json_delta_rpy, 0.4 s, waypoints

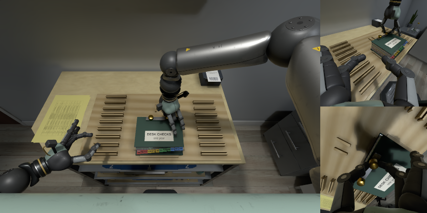R 496 -34 110, 0 0 -100, -83 -56 0, 19, tips 0 -19 145, 23 88 140, 0 17 146, -23 89 140. L 348 263 172, 66 -69 -30, -72 -69 0, 38, tips 0 29 144, 23 -101 130, 0 -27 147, -23 -102 129. Base. Head 0 55. Camera 127 2 721, 57 0 -82, 0 -100 0

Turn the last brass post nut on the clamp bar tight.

{"right": {"position": {"x": -0.9, "y": -0.1, "z": 0.6}, "rotation": {"roll": 0.1, "pitch": 0.1, "yaw": -50.0}, "grip": 0.03, "thumb": {"thumb_x": 0.0, "thumb_y": 15.9, "thumb_z": -6.9}, "index": {"index_x": 0.0, "index_y": -8.4, "index_z": 4.6}, "middle": {"middle_x": 0.0, "middle_y": -24.8, "middle_z": -11.0}, "ring": {"ring_x": 0.0, "ring_y": -6.2, "ring_z": 3.3}}, "left": {"position": {"x": -0.2, "y": 0.5, "z": 0.3}, "rotation": {"roll": 0.4, "pitch": -0.3, "yaw": -0.4}, "thumb": {"thumb_x": 0.0, "thumb_y": 0.3, "thumb_z": -0.1}, "index": {"index_x": 0.0, "index_y": -1.9, "index_z": -1.1}, "middle": {"middle_x": 0.0, "middle_y": 0.1, "middle_z": 0.1}, "ring": {"ring_x": 0.0, "ring_y": 0.4, "ring_z": 0.3}}, "base": {"forward": -0.1, "left": 0.0, "turn_left": 0.0}}
